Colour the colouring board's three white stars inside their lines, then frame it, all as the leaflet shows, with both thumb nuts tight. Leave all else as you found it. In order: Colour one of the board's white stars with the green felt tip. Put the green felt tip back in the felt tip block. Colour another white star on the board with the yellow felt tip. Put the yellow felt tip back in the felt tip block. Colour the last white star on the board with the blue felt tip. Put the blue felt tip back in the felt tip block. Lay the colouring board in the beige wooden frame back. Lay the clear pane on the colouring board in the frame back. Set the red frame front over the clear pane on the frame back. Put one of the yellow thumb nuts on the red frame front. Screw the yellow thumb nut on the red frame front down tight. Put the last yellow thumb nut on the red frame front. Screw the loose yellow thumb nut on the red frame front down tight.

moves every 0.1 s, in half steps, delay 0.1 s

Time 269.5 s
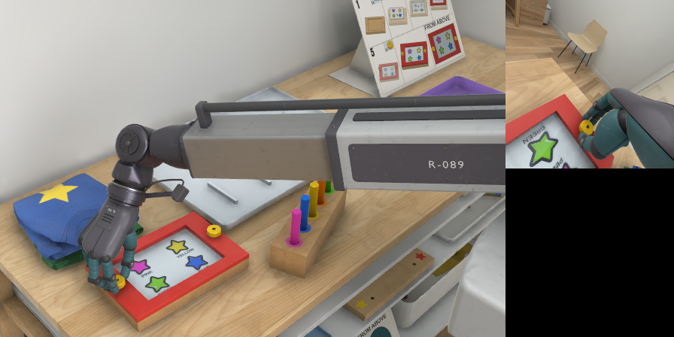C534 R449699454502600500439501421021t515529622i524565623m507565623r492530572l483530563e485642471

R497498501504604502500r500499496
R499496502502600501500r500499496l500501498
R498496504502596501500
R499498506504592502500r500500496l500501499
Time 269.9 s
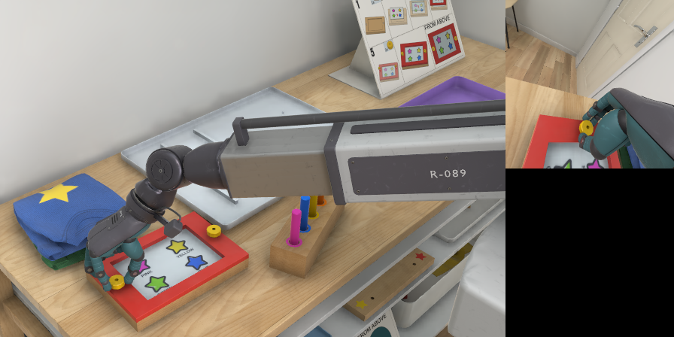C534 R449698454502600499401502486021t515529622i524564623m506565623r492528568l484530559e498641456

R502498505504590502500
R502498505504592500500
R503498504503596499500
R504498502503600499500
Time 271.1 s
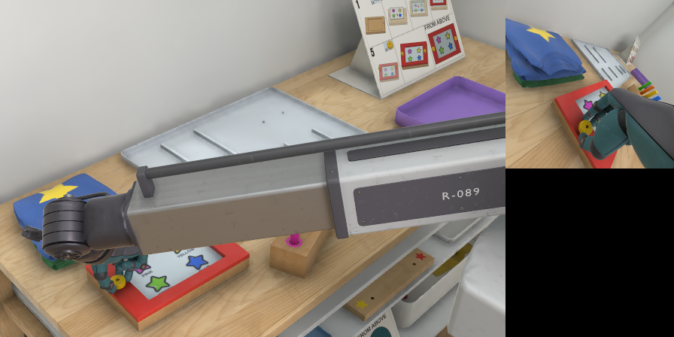C534 R449699454499600501550500587020t514529622i524564623m506563623r493529564l483531556e463642427

R499500502499582497500
R501500503498558499500
hold
R501500503497506501500
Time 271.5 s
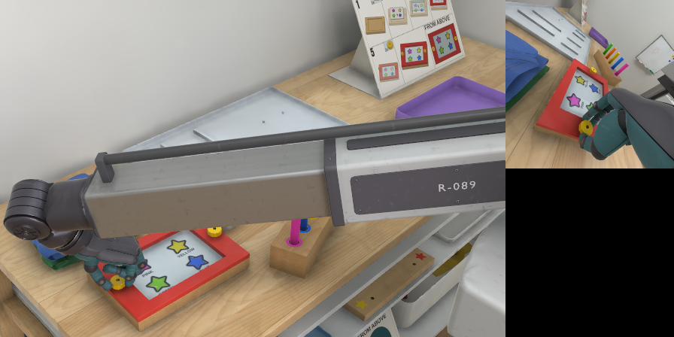C534 R450699454500600501590499543020t514529622i524564623m506564623r493529564l483531556e450643436

hold
Rt502512497m500495498
Rt501506499i500497500m500498499r500500499
R501500503498498499500t500500499i500501500m500501500r499500500l501500500
Rt500499500r499500500l499500500
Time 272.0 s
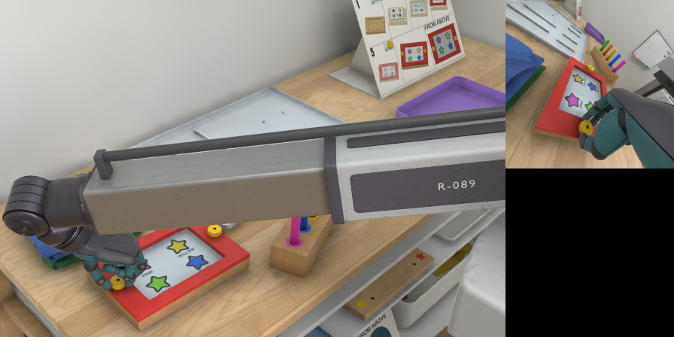C534 R450699454500600500591500541020t514529622i524564623m506564623r493529564l483531556e450643437

R501500503500498500500m500501500r500500499l499500500
R501494503500480500500t500499500i500502500m500501500r500500499l501500500
R500488500500452500500i500502500m500502500l501500500
R500488500499428502500t501495500i500506500m500506500r500500502l501500502
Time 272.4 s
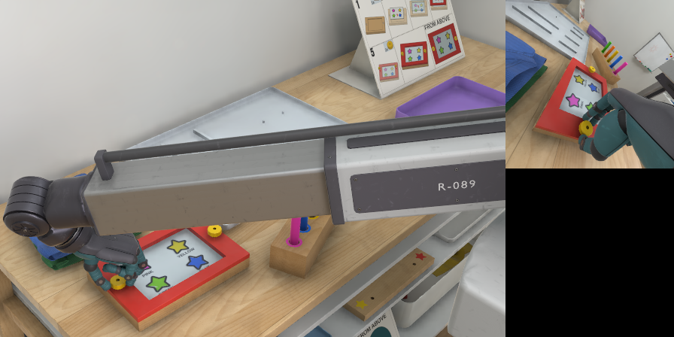C534 R450699454501600500588499547024t513527622i524566623m506565623r492529564l483531556e450643436

R502494501499408502500t501495500i500506500m500507500r500500503l500499505
R502500501500398500500r499501509l499501507
R502500501500396500500t501499500l499501510
R501500503499394502500
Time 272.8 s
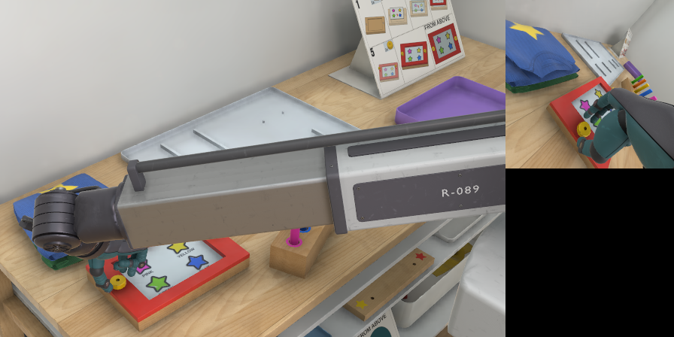C534 R450697454501600500543500590035t514522622i524572623m506572623r492529569l483530560e465641427

R500500504499392502500m501500500r500501503l500501504
R498498504499394502500r500501503l500501502
R498498504499394502500r500501503l500501502
R498498504497396501500l500501502
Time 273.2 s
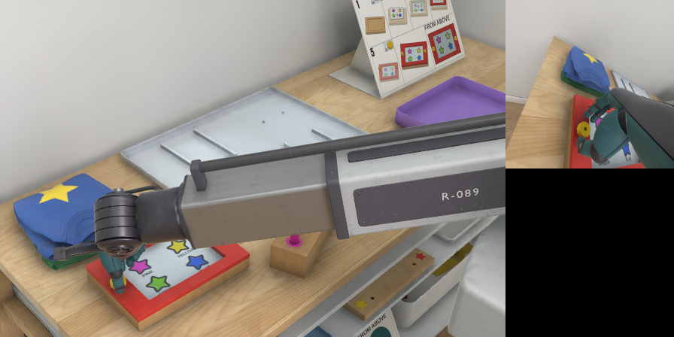C534 R449697454501600500465501594036t515522622i524573623m506573623r492530575l482532567e485640429

R498500504496396503500l500500503
R499498502496400503500
R499498502498404504500
R498498499498406504500
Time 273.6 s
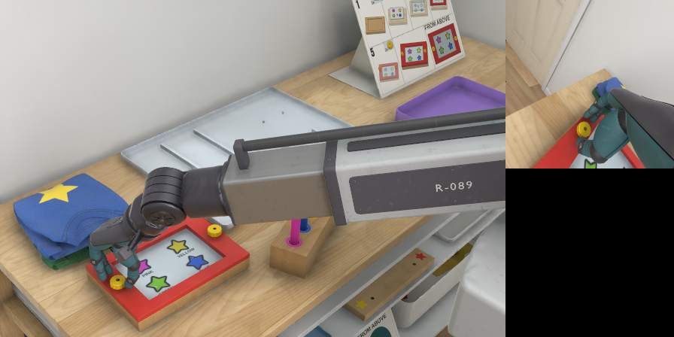C534 R449697454502600500410502543036t515522622i524573623m507573623r492531578l482532570e498639442

R498498499496406503500
R500498500495404502500
R501498503495400502500
R501498503496394503500
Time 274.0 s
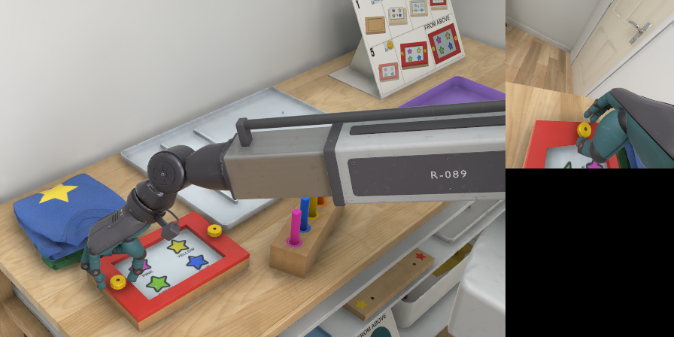C534 R449697453501600501403502475036t515522622i524573623m507573623r492531578l482532570e497640457

R500498504497394501500
R501498503496394500500
R501498503496394498500
R501498503496396498500
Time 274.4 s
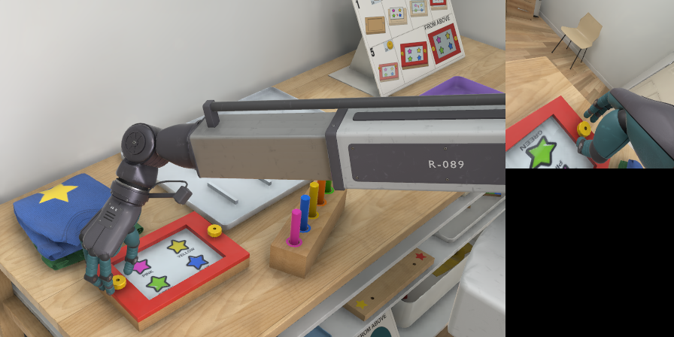C534 R450697454500600501449501414036t515522622i524573623m507573623r492531578l482532570e483641471

R498504504496406498500
R499508502496424498500
R500506500498456499500
R500502500499484497500
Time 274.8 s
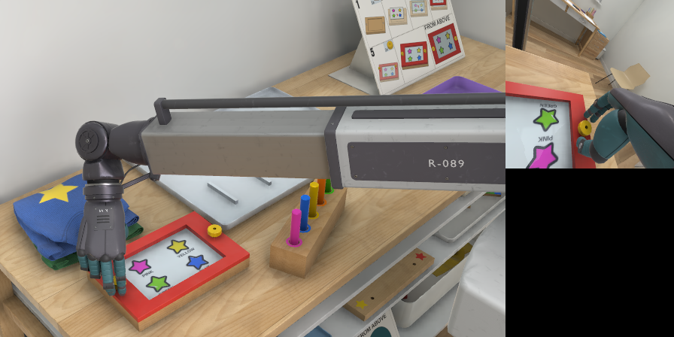C534 R449698454500600500515500401036t515522622i524573623m507573623r492531578l482532570e465642474

hold
hold
hold
R503500504t500503500i500492500m500496500
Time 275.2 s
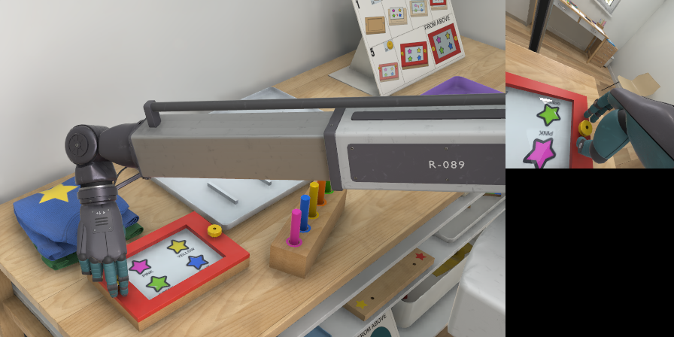C534 R449699453501600500522500402036t515522622i524573623m507573623r492531578l482532570e462643473

R505500503t500507500i500491500m500492500
R504500502t500510500i500491499m500494500
R502500501500502500500t500504500m500494500
Rt500500499m500499500
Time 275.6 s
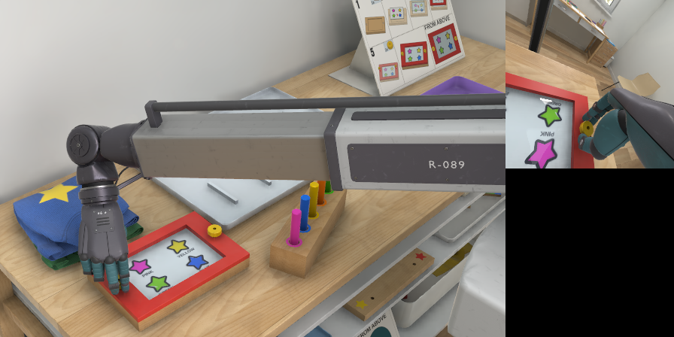C534 R450699454501600500522500402022t515528622i524564623m507566623r492531578l482532570e463643473

R499500502500506500500t501507497i499496499m499496498r500500498l501500499
R499498502500530500500t502514495i499493498m499494497r500499496l502499496
R501496503499558502500t502516495i498492498m499493497r500499496
R501496503501582503500t501510497i499494499m500496498r500499496l502499496
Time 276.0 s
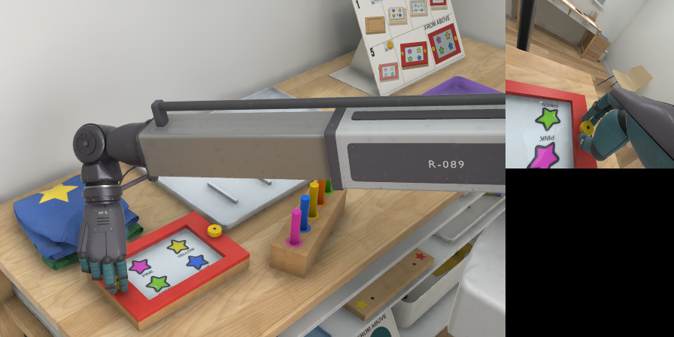C534 R450699454501600500506500400020t515529621i524563623m506565622r492531576l482531568e465643474

R499498502502596501500t501511497i499493499m500495498r500499496l502500496
R499498502500602500500t501512496i499492498m500494498r500499496l501500496
R499498502500604500500t501514496i498491498m500493498r500499496l501499496
R499498502502604501500r500499496l500499496
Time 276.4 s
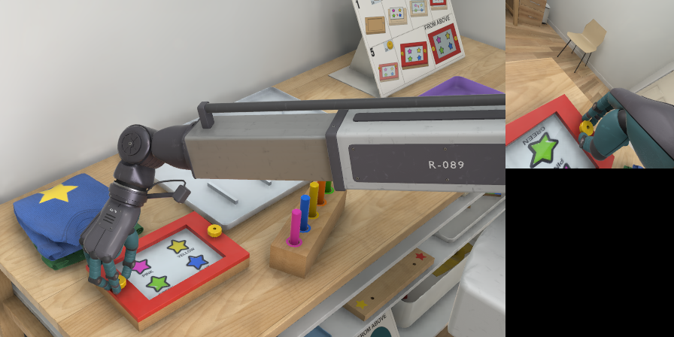C534 R450699454501600500438501421020t515529621i524563623m506565622r492529572l483531562e483642472

R499498502504602502500r500499496
R499498502504600502500r500499496
R498498504502598501500t502514495r500500496l501501498
R500498504502592501500
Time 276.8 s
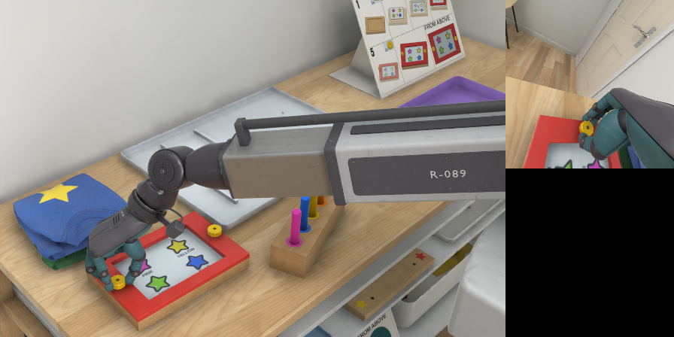C534 R449699454501600499401501486019t515529622i524562623m506565623r492528567l483530559e498641458

R501498507504590500500
R502498505503594499500r500500497l500501500
R503498504503596499500
R503498504503600499500
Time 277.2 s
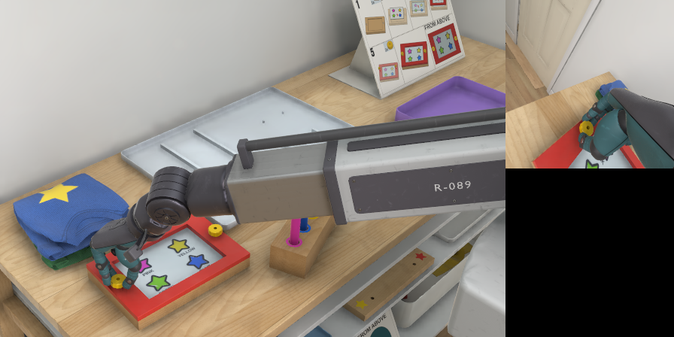C534 R449698454501600499415501552019t515529621i524562623m506564623r492529565l483531557e499641442

R504498502503602499500
R504498500503606499500
R503498499503606499500
R500498500503604499500
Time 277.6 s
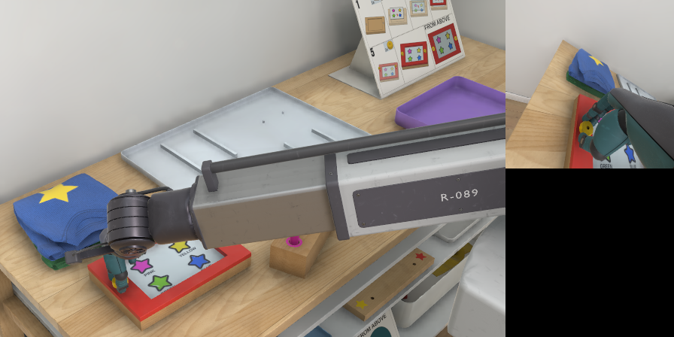C534 R450699454500600499475501597019t515529621i524562623m506564623r492529564l483531557e487641429

R500500500501604498500
R500500500499598497500
R500500500499586497500
R500500500499570497500
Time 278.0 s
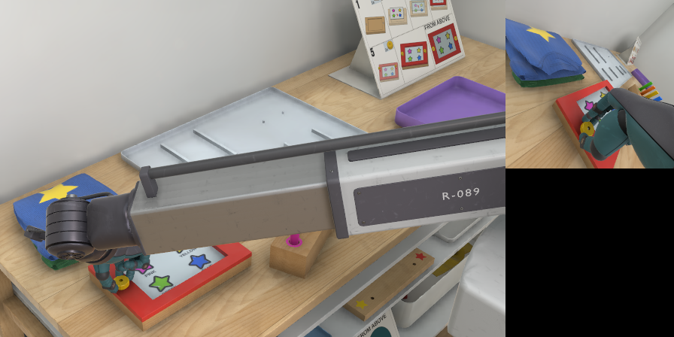C534 R450699454499600501547500588019t514530621i524561623m506565623r492528564l483531557e467642427

R500500500498554499500
R500500500498544499500t503508498i499497499m500494497
R500500500498536499500t504509498m500492497
R499500502498532499500t504510497i499496499m499491497
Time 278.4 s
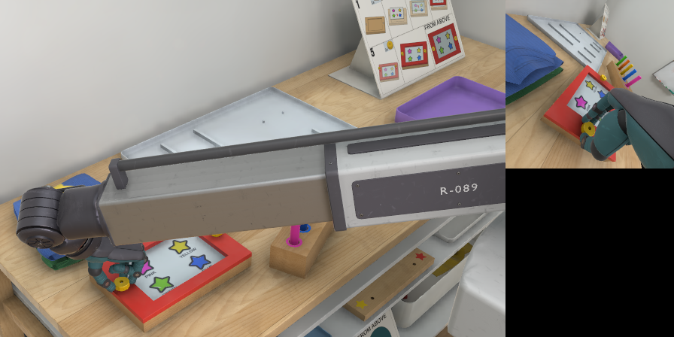C534 R450699454500600501578500563019t513530621i524560622m507567623r492528564l483531557e456643432

R499500502498530499500t504512496i499495499m499490496
R500500500500526500500t501509497i499497499
R500500500500522500500t501510497m500489496
R500498500500516500500i500497499m499488496
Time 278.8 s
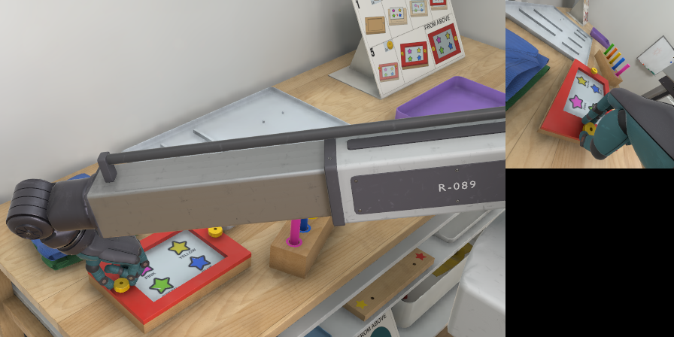C534 R450699454500600501589500545016t515532621i523558622m506567623r492528564l483531557e451643436

Rt502512496i500495498m499486495
Ri500496499m499485495
Rt503513496
R501500503
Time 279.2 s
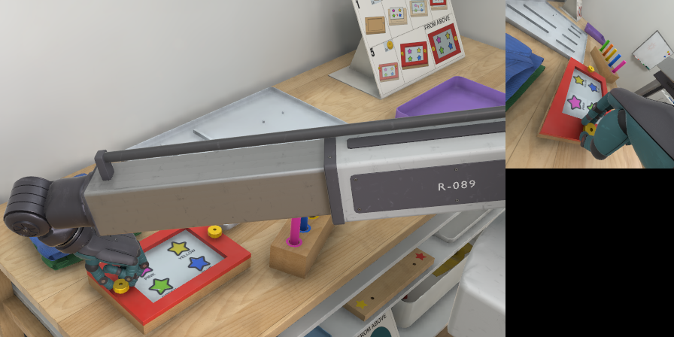C534 R450699454500600501591499541015t514532621i523556621m507566623r492528564l483531557e450643437

Rt501507498i500499500m499492497
Rt500501500i500501500m500500499r500500499l501500500
Rt498499500m500501500r500500501l500500499
R502500501498498499500t498499500i500502500m500502500r499500500l500500501
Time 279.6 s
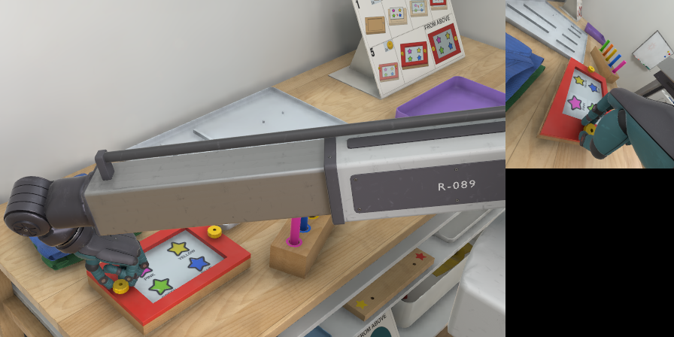C534 R450699454500600500591499541015t515531621i523555621m507567623r492529564l483531556e450643437

R502496501498488499500t499499500i500502500r500500499l500500501
R501490503500468500500t499498500i500502500m500502500r500500499
R501488503499448502500t499495500i501507501m500504500
R502492501499432502500t500492500i501512501m500505500r500500504l500500502
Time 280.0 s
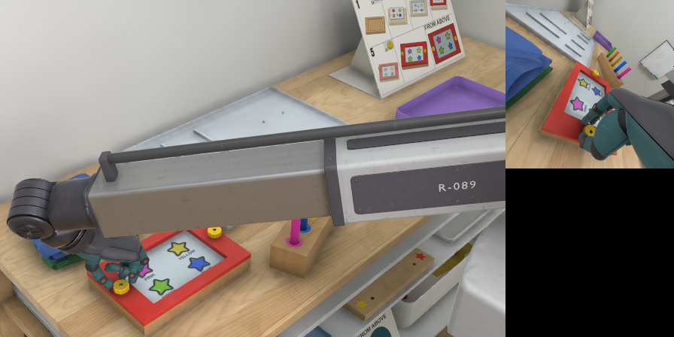C534 R450698454501600500583500556020t515529621i523558622m507569623r492528565l483531557e452642435

R500500500500428500500i500512501r499502509l500500508
R501508503500434500500i500508501l500501510
R501510503500450500500t500499501i500505500r500501504l500500506
R502506501502476501500r500501503
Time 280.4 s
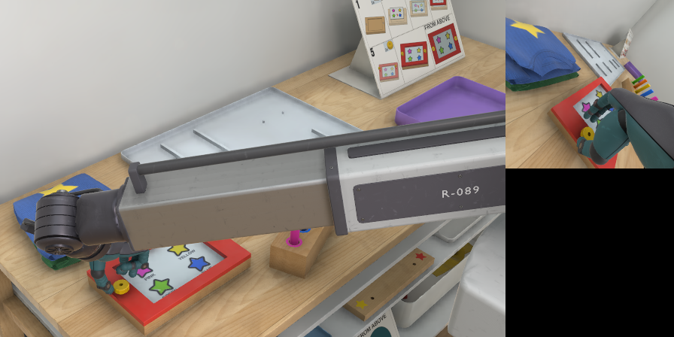C534 R450698454501600500547500588036t515522621i524571623m507573623r492530573l483531565e463642428

R499502502501494503500r500501503l500501502
Rt500501500l500501502
Rr500501503l500501505
hold
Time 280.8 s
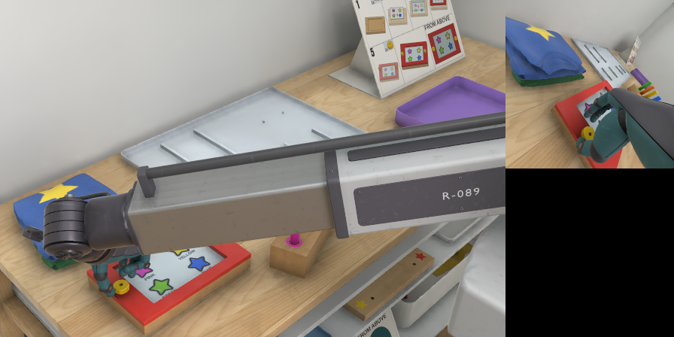C534 R450699454500600500541500591037t515522622i524573623m507573623r492531577l482532567e466642427

Rl500500502
Rl500500501
hold
R501490503
R501472503
R502460501
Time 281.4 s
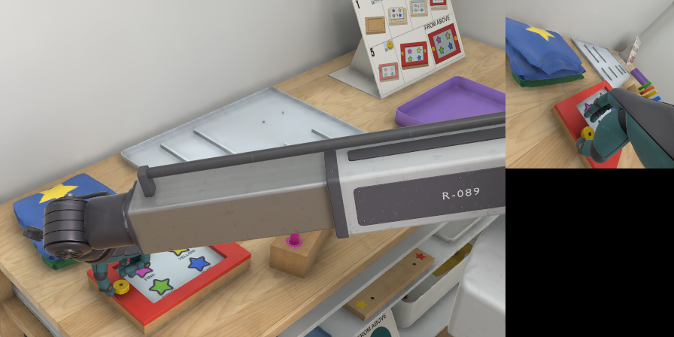C534 R450698454500600500541500591037t515522622i524573623m507573623r492532579l482532570e466642427

R502462501
R499470502
hold
hold
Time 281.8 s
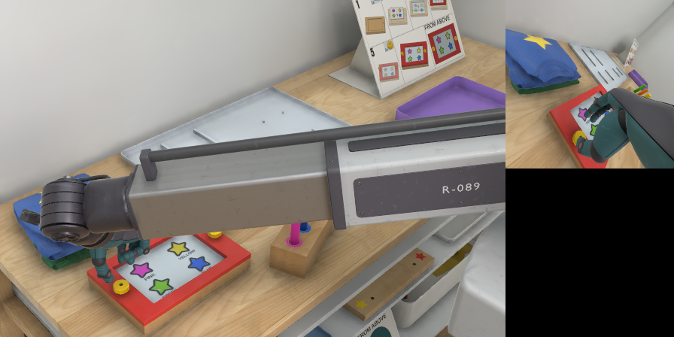C534 R450690454500600500541500591036t515522622i524573623m507573623r492532579l482532570e466635427

hold
hold
hold
R505502494500496500500
R508506484500494500500
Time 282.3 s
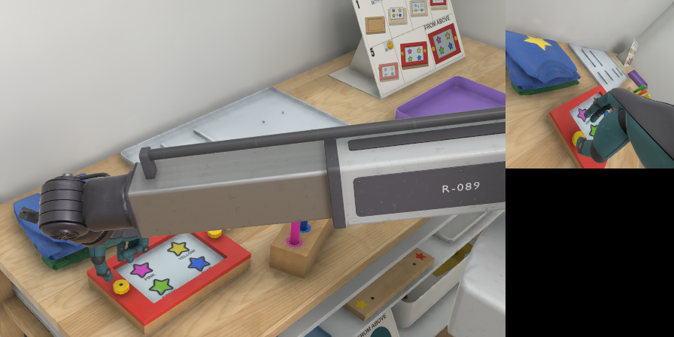C534 R450690454500600500541500591036t515522622i524573623m507573623r492532579l482532570e466635427

hold
hold
hold
hold
R502500501
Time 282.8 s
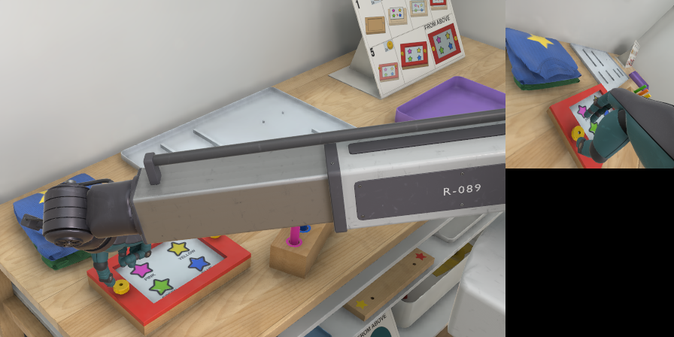C534 R451691452500600500539500592036t515522622i524573623m507573623r492532579l482532570e468636425

hold
hold
hold
R501510503
R502520501
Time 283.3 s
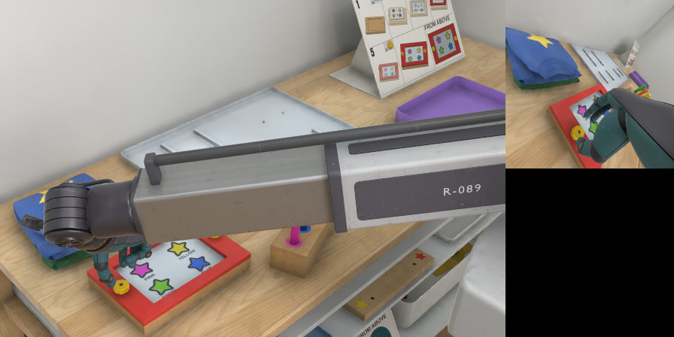C534 R451691451500600500539500592036t515522622i524573623m507573623r492532579l482532570e468636425

R502524501
R502524501498500499500
R502524501
R502522501
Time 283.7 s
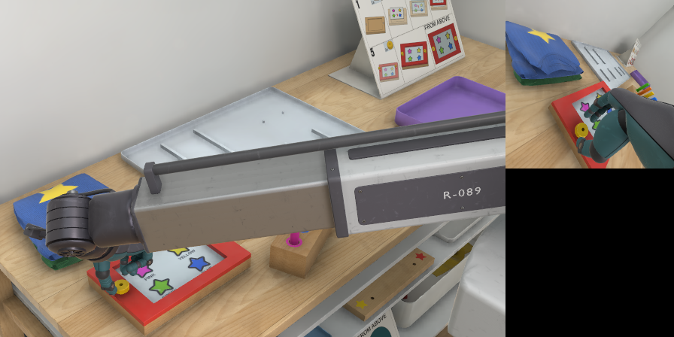C534 R451696451500600500539500592036t515522622i524573623m507573623r492532579l482532570e468640425

R499512502
R499504502
R501500503
hold
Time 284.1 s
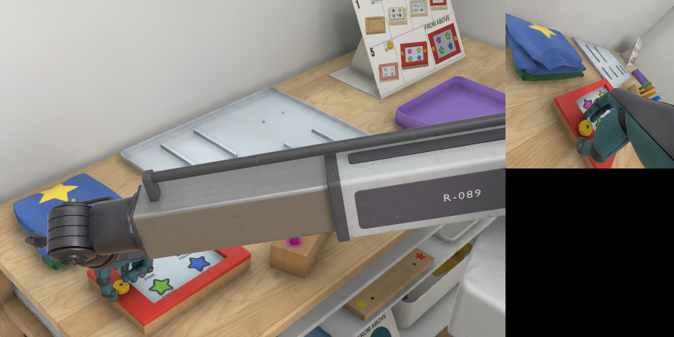C534 R451699451501600500539500592036t515522622i524573623m507573623r492532579l482532570e468642425

Rt500502500m499497500
Rt500506500i500496500m499494500
Rt500509500i500493500m500491500
Rt500505500i500490500m500494500
Ri500496500m500494500
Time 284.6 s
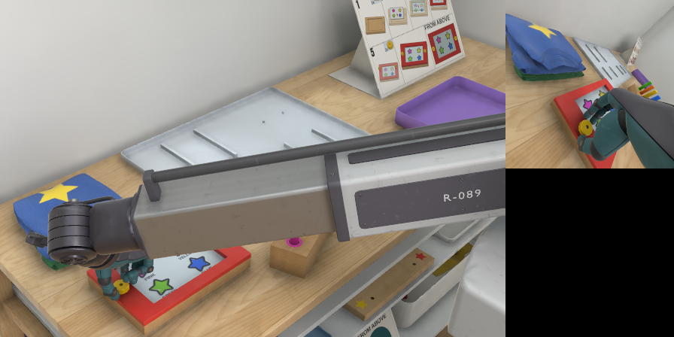C534 R452699451500600500539500592027t515527622i524569623m506568623r492532579l482532570e468642425

Rt500499500i500496500
Rt501510497i499496499m500496498r500499498
Rt502519493i498492498m500493496r500499496l501499497
Rt502519493m500493496l501499496
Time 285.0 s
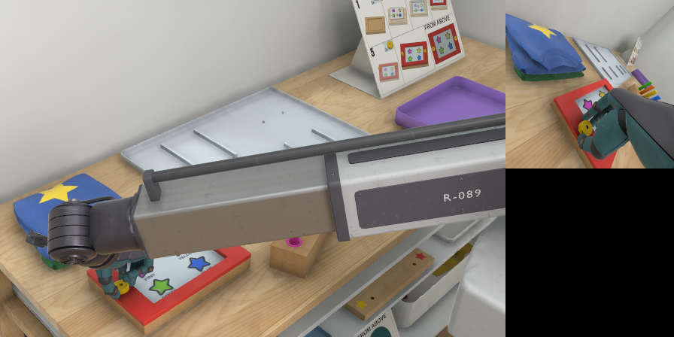C534 R452699451500600500539500592020t515528622i524564623m506563623r492531578l482532570e468642425

Rt502518494i499492498m500492497r500499496l502499496
R501498503499498502500i499491498r500499496l502499496
Rr500499496l501499496
R501498503500500500500m499492497r500499496l501499496
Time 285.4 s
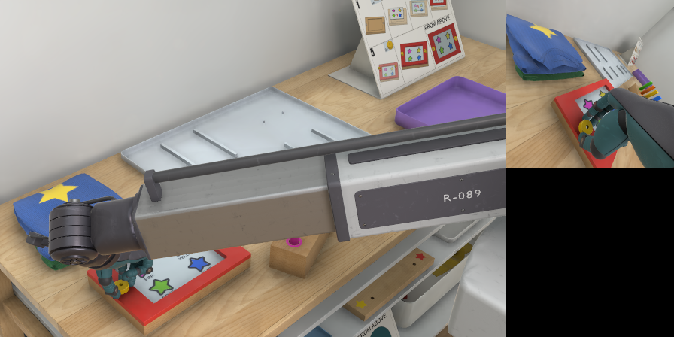C534 R452699451500600499538501593019t515530622i524564623m507563623r492530573l484530564e468642425

Rr500499496l501500497
R499500502500504500500r500499496l501500497
R501498503500524500500
R501498503500544500500r500499496l500500498
